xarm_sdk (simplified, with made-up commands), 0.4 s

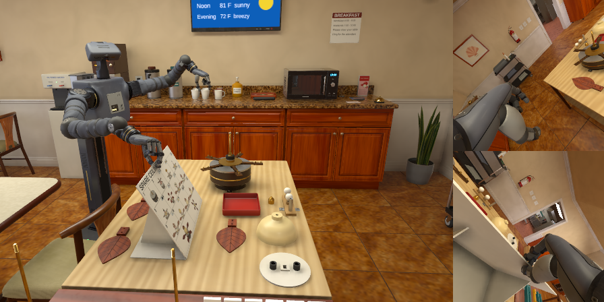R 752 -557 1020, 44 -33 -83, 89 24 38, 0, tips 14 37 125, 24 51 126, 6 51 125, -10 43 56, -22 41 51. L 518 372 1177, 18 0 -98, -98 -1 -18, 37, tips 15 -11 124, 15 -82 125, 7 -43 74, -10 -40 66, -22 -39 60. Base. Camera 1396 -1477 1437, -35 88 -32, 93 36 -1
right.set_servo_cartesian([752.2, -557.1, 1020.5, 155.5, 23.5, 94.7])
right.set_gripper_position(0)
right.move_thumb(14.2, 36.7, 124.7)
right.move_index(23.9, 50.7, 125.9)
right.move_middle(5.7, 51.2, 124.7)
right.move_ring(-10.0, 43.1, 55.6)
right.move_little(-21.7, 41.5, 51.3)
left.set_servo_cartesian([518.4, 372.3, 1177.0, -169.9, 0.0, -89.6])
left.set_gripper_position(329)
left.move_thumb(14.7, -10.8, 124.3)
left.move_index(14.6, -82.5, 125.0)
left.move_middle(6.6, -43.5, 73.7)
left.move_ring(-9.6, -40.4, 65.8)
left.move_little(-21.5, -39.0, 59.6)
base.move(0.0, 0.0, 0.0)

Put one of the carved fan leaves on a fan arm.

right.set_servo_cartesian([752.8, -555.0, 1040.1, 156.0, 23.3, 94.9])
right.set_gripper_position(105)
right.move_thumb(14.5, 30.3, 124.0)
right.move_index(24.5, 61.5, 126.2)
right.move_middle(5.7, 59.0, 124.7)
right.move_ring(-10.0, 42.8, 56.4)
right.move_little(-21.5, 41.0, 52.3)
left.set_servo_cartesian([519.4, 372.1, 1176.7, -169.9, 0.0, -89.6])
left.set_gripper_position(332)
left.move_thumb(14.8, -10.5, 124.3)
left.move_index(14.6, -82.6, 125.1)
left.move_middle(6.6, -43.5, 73.8)
left.move_ring(-9.6, -40.4, 65.9)
left.move_little(-21.4, -39.0, 59.6)
